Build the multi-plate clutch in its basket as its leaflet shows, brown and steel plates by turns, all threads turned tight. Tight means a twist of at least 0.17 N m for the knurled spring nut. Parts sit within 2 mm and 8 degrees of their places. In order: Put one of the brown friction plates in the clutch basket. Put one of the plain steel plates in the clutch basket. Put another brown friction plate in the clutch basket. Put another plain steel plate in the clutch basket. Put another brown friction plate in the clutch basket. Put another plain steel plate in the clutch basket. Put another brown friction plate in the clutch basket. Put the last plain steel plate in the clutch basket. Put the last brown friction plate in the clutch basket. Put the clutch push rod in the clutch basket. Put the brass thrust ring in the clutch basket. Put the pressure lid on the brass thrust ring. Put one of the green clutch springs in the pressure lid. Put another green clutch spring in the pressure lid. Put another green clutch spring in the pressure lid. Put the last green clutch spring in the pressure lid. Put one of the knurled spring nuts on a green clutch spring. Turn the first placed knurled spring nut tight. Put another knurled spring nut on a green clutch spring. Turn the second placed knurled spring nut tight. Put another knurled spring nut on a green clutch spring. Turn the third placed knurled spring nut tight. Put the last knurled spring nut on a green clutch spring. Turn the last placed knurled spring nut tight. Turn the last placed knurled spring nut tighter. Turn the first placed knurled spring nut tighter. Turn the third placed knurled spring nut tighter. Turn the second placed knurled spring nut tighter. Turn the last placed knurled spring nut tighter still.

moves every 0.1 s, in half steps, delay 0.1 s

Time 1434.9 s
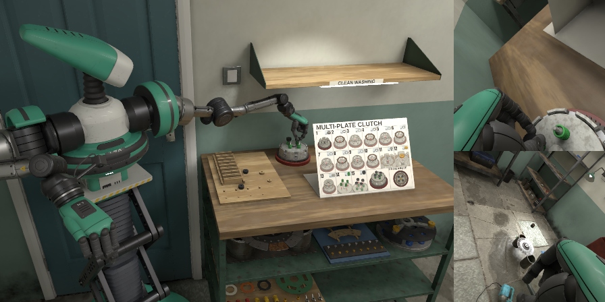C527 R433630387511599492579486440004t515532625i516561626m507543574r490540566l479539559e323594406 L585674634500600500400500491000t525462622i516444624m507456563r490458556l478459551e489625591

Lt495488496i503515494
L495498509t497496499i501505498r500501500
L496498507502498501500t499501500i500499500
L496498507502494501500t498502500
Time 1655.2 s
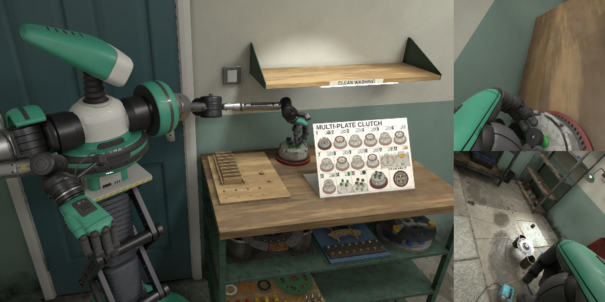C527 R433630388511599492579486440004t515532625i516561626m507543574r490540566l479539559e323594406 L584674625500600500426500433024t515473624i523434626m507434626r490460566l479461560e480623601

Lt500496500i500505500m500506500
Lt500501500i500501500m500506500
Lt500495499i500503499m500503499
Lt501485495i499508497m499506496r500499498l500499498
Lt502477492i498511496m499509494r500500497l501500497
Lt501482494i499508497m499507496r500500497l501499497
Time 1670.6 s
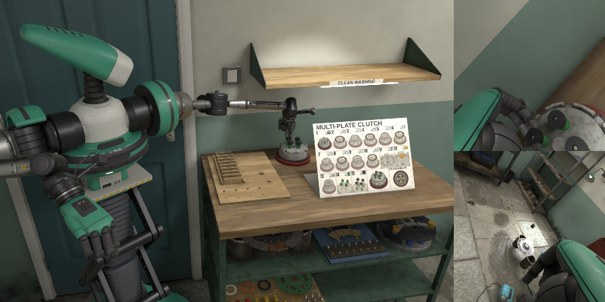C527 R433630388511599492579486440004t515532625i516561626m507543574r490540566l479539559e323594406 L574674635500600500489500401016t515470624i524439625m505440624r490460558l479459553e486619598

L500498500500532500500
L503498499500532500500r499499499l500499499
L503498499500532500500t499476491i498513496m500509496
L503498499498532499500t498473489i497514495m501510495r500499499
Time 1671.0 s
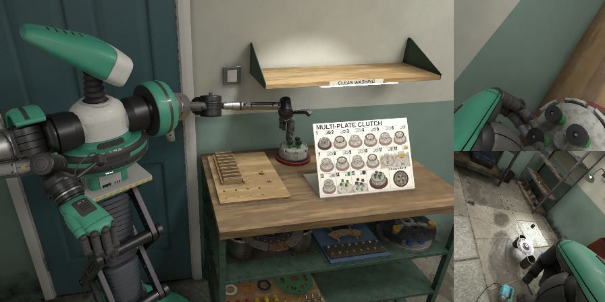C527 R433630388511599492579486440004t515532625i516561626m507543574r490540566l479539559e323594406 L573674635500600501467500406015t519470624i524439625m505442624r490458557l478459551e480622601

L503498499498532499500t497470487i497516494m501511494r500499499
L504498498500532500500e480518507
L504498498500532500500t494470487m500510495
L505498496498532499500t492471487i497517493
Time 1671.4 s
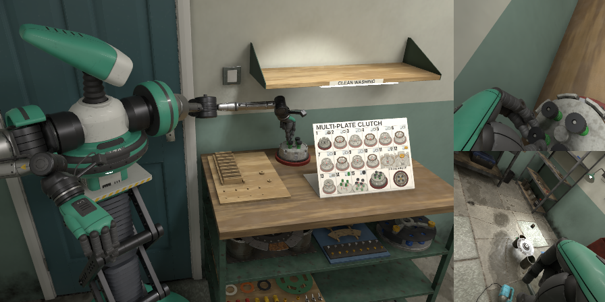C527 R432630388511599492579486440004t515532625i516561626m507543574r490540566l479539559e323594406 L573674635499600501447500415013t523469624i524438625m506443624r490457556l478458551e475625604

L505498496498526499500
Lt489471488m501508496
L505498496499506497500
Lt486472488i498518493
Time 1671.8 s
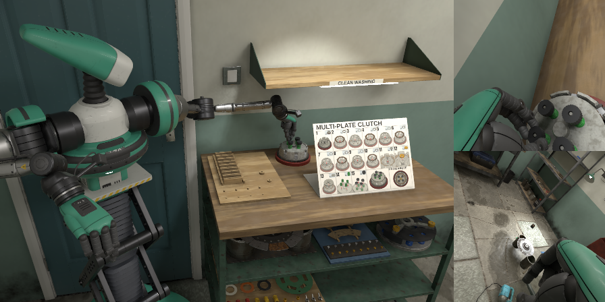C527 R432630388511599492579486440004t515532625i516561626m507543574r490540566l479539559e323594406 L573674635499600500434500425012t525468623i523438625m505444624r490457556l478458551e472627605

hold
Lt495486496i499510497m500504498
Lt501500500i499500500m499500500
Lt500501500i500499500m500499500
Lt499501500i500498500m500497500
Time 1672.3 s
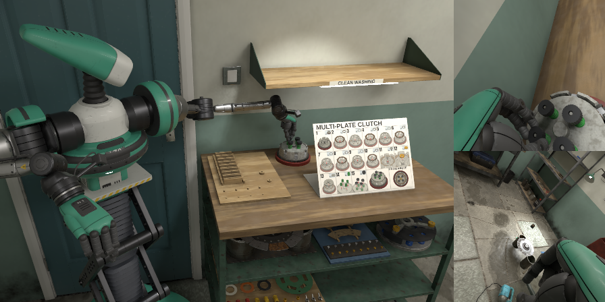C527 R432630388511599492579486440004t515532625i516561626m507543574r490540566l479539559e323594406 L573674636500600501434501425014t525469624i523437625m505444624r490457556l478458551e471627605

Lt499501500i500498500m501497500
Lt499502500i500497500m500498500
L501500498499500502500t500503500i500499500m500498500
Lt500502500m500499499
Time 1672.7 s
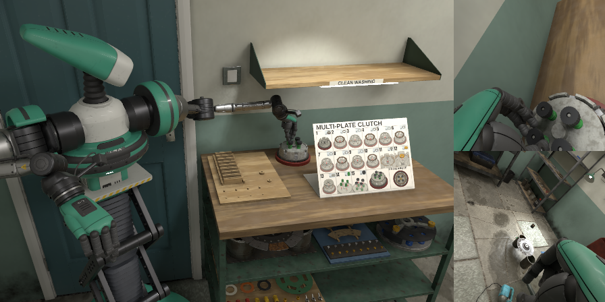C527 R433630388511599492579486440004t515532625i516561626m507543574r490540566l479539559e323594406 L574674635501600500433501426019t525471624i523434625m505439625r490457556l478458551e472627605

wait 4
Lm500501500
hold
hold
hold
L500496500t496501500i500498500m501495501r500502503l500501501
L498490499t493502501i501498500m501493501r500502506l501502505
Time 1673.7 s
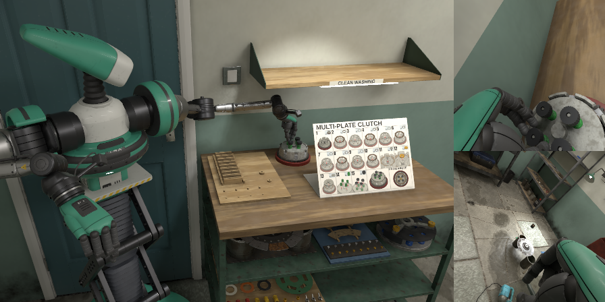C527 R433630388511599492579486440004t515532625i516561626m507543574r490540566l479539559e323594406 L574674635500600500433500426022t525473624i523434625m505438624r490457556l478458551e472627605

L498480499t493502501r500501504l500501504
L494472494504500498500t495501500r500500502l501502504
L483466478513504494500t497500500r500500502l501502503e472520509
L466468459522506490500l501501503e446536512
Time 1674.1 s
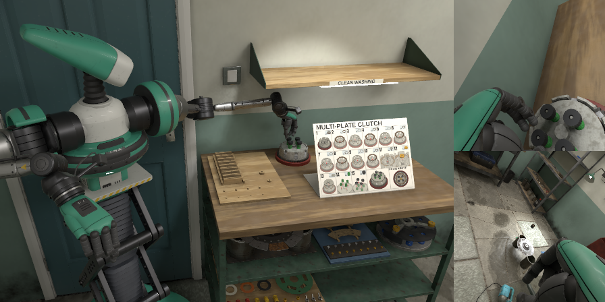C527 R433630388511599492579486440004t515532625i516561626m507543574r490540566l479539559e323594406 L573669634501600502433502426028t517475624i524432625m506431625r490459561l479461556e471627605

L448478439526506488500t499500500r500500502e429542513
L434490423522504490500t499500500r500500502e425550504
L428500415507502497500r500500502l500500501e439546496
L429506413488498504500r500500502
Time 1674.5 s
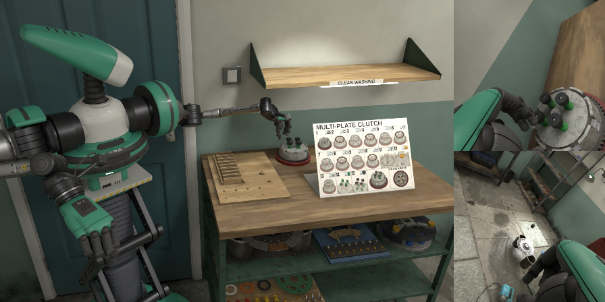C527 R432630388511599492579486440004t515532625i516561626m507543574r490540566l479539559e323595406 L562665621509598518431519430028t515475624i524432625m506431625r490459564l479461558e458635607

L431510417477496512500
L438510425476494513500l500499501
L452508443479496511500
L467506462486498508500e490506497
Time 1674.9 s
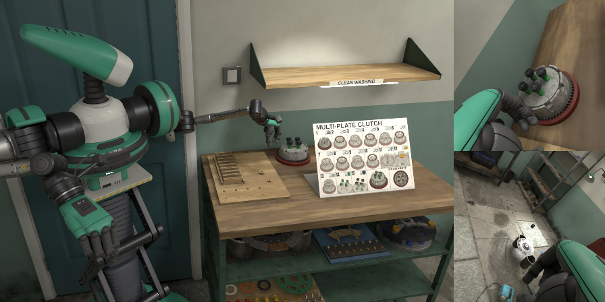C527 R433630388511599492579486440004t515532625i516561626m507543574r490540566l479539559e323594406 L548667605503600505433506426028t515475624i524432625m506431625r490459565l479461559e450642605

L484504481
L495502492496500502500
hold
hold
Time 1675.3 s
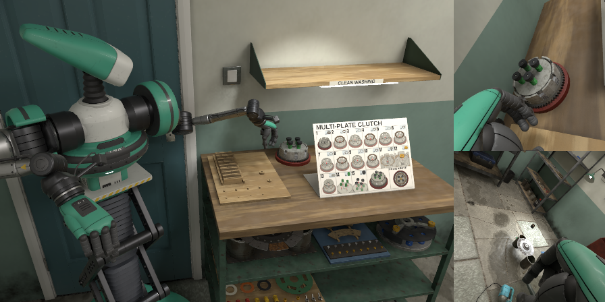C527 R433630388511599492579486440004t515532625i516561626m507543574r490540566l479539559e323594406 L545668601501600500433500426028t515475624i524432625m506431625r490459566l478461560e448643605

L500498500
hold
hold
hold
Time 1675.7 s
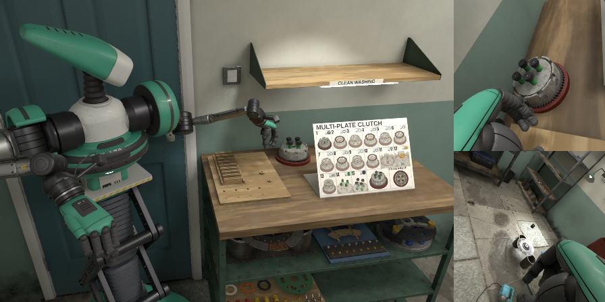C527 R433630388511599492579486440004t515532625i516561626m507543574r490540566l479539559e323594406 L545667601500600500433500426028t515475624i524432625m506431625r490459566l478461560e448643605

hold
hold
hold
hold
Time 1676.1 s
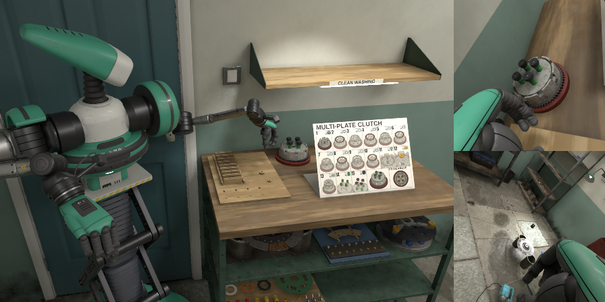C527 R433630388511599492579486440004t515532625i516561626m507543574r490540566l479539559e323594406 L545667601500600500433500426028t515475624i524432625m506431625r490459566l478461560e448643605

hold
hold
hold
hold
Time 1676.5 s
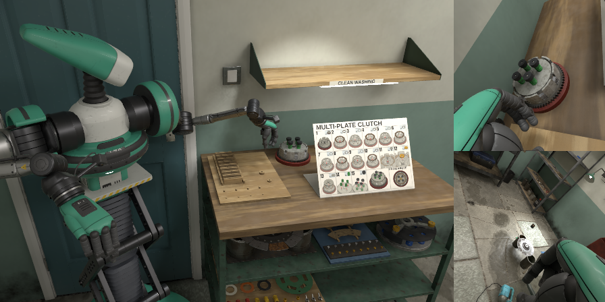C527 R433630388511599492579486440004t515532625i516561626m507543574r490540566l479539559e323594406 L545667601500600500433500426028t515475624i524432625m506431625r490459566l478461560e448643605

done
